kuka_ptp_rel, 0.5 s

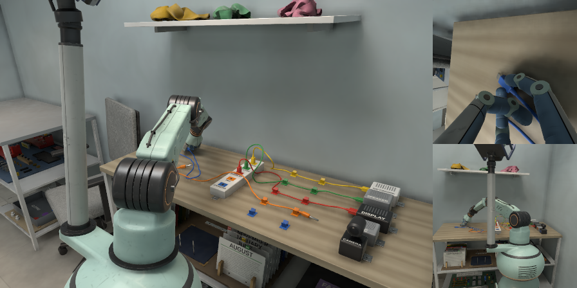R joints -29 65 45 -143 -35 -66, 630 487 19, 25 60 -76, -30 -70 -65, 20, tips 0 28 103, 13 1 146, -12 0 146. Torso joints 228. Base. Camera -431 -518 622, 73 57 -37, 60 -80 -3

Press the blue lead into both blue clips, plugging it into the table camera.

PTP_REL {A1 0.00, A2 -0.08, A3 0.14, A4 0.06, A5 0.06, A6 -0.07}
GRIP(34.5)
SET_index({index_x 26.8, index_y 8.2, index_z 5.0})
SET_middle({middle_x -26.6, middle_y 7.6, middle_z 5.3})
